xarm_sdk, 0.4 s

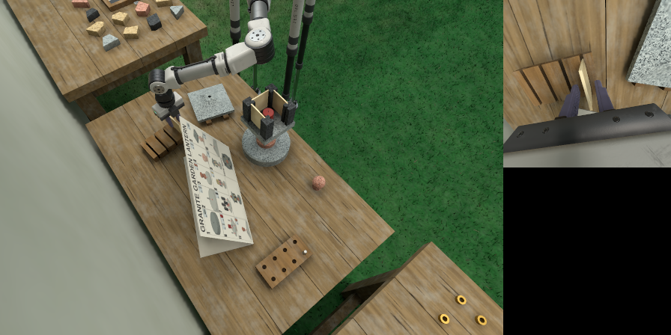R 779 -124 88, 0 0 -100, -92 38 0, 29. Base. Camera 1306 448 1042, -42 -18 -89, -40 92 0
arm.set_servo_cartesian([779.0, -123.7, 87.7, 180.0, 0.0, -112.5])
arm.set_gripper_position(221)
base.move(0.0, 0.0, 0.0)

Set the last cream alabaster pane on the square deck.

arm.set_servo_cartesian([779.0, -124.1, 81.9, 180.0, 0.1, -112.5])
